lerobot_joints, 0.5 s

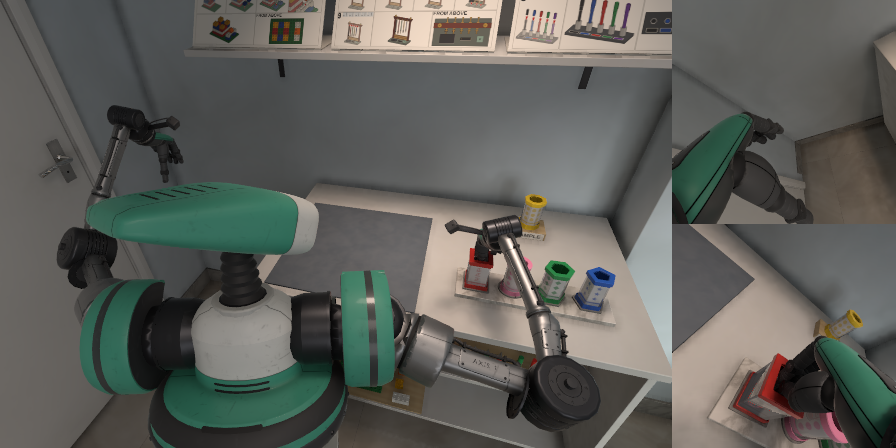R joints 130 119 -99 121 72 -69 22, 417 -529 96, 2 -2 -100, 95 -32 3, 0, tips 16 55 120, 25 49 125, 4 35 118, -10 43 56, -22 42 51. L joints 105 43 -42 73 58 -98 15, 668 329 286, 0 0 -100, -100 0 0, 96, tips 15 12 123, 21 -106 124, 4 -106 125, -13 -107 122, -28 -104 102. Torso joints 115. Base. Camera -325 -173 784, 81 2 -59, -1 -100 -5
{"right_j1.pos": 129.8, "right_j2.pos": 119.1, "right_j3.pos": -98.5, "right_j4.pos": 121.2, "right_j5.pos": 72.0, "right_j6.pos": -68.7, "right_j7.pos": 21.9, "right_grip.pos": 0, "right_thumb_x.pos": 16.2, "right_thumb_y.pos": 54.6, "right_thumb_z.pos": 119.7, "right_index_x.pos": 25.4, "right_index_y.pos": 48.8, "right_index_z.pos": 125.3, "right_middle_x.pos": 4.3, "right_middle_y.pos": 35.0, "right_middle_z.pos": 118.2, "right_ring_x.pos": -10.2, "right_ring_y.pos": 43.4, "right_ring_z.pos": 56.3, "right_little_x.pos": -22.0, "right_little_y.pos": 42.0, "right_little_z.pos": 50.9, "left_j1.pos": 105.3, "left_j2.pos": 43.2, "left_j3.pos": -42.0, "left_j4.pos": 72.9, "left_j5.pos": 58.0, "left_j6.pos": -97.7, "left_j7.pos": 15.5, "left_grip.pos": 100, "left_thumb_x.pos": 15.1, "left_thumb_y.pos": 12.0, "left_thumb_z.pos": 123.1, "left_index_x.pos": 21.1, "left_index_y.pos": -105.7, "left_index_z.pos": 124.2, "left_middle_x.pos": 4.0, "left_middle_y.pos": -106.2, "left_middle_z.pos": 125.3, "left_ring_x.pos": -12.5, "left_ring_y.pos": -106.9, "left_ring_z.pos": 121.6, "left_little_x.pos": -28.1, "left_little_y.pos": -104.4, "left_little_z.pos": 102.2, "t1.pos": 114.7, "forward.pos": 0.0, "left.pos": 0.0, "turn_left.pos": 0.0}

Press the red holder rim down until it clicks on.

{"right_j1.pos": 131.8, "right_j2.pos": 117.0, "right_j3.pos": -96.2, "right_j4.pos": 119.8, "right_j5.pos": 74.4, "right_j6.pos": -74.0, "right_j7.pos": 21.5, "right_grip.pos": 0, "right_thumb_x.pos": 16.1, "right_thumb_y.pos": 56.4, "right_thumb_z.pos": 119.7, "right_index_x.pos": 21.3, "right_index_y.pos": 39.7, "right_index_z.pos": 121.9, "right_middle_x.pos": 5.8, "right_middle_y.pos": 41.6, "right_middle_z.pos": 121.9, "right_ring_x.pos": -10.3, "right_ring_y.pos": 43.5, "right_ring_z.pos": 56.1, "right_little_x.pos": -21.6, "right_little_y.pos": 42.0, "right_little_z.pos": 50.8, "left_j1.pos": 105.2, "left_j2.pos": 43.2, "left_j3.pos": -42.0, "left_j4.pos": 72.9, "left_j5.pos": 58.0, "left_j6.pos": -97.6, "left_j7.pos": 15.5, "left_grip.pos": 100, "left_thumb_x.pos": 15.1, "left_thumb_y.pos": 12.0, "left_thumb_z.pos": 123.1, "left_index_x.pos": 21.1, "left_index_y.pos": -105.7, "left_index_z.pos": 124.2, "left_middle_x.pos": 4.0, "left_middle_y.pos": -106.2, "left_middle_z.pos": 125.3, "left_ring_x.pos": -12.5, "left_ring_y.pos": -106.9, "left_ring_z.pos": 121.6, "left_little_x.pos": -28.1, "left_little_y.pos": -104.4, "left_little_z.pos": 102.2, "t1.pos": 115.3, "forward.pos": 0.0, "left.pos": 0.0, "turn_left.pos": 0.0}
